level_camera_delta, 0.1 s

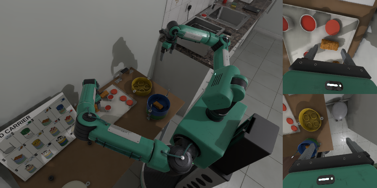R 239 723 947, -1 100 0, 65 0 76, 110. L -252 974 669, 0 100 0, -75 0 66, 80. Base. Camera 1034, 6 78 63, 100 -8 0

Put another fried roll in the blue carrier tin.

R499500500 L500523499500498500500 B500500500
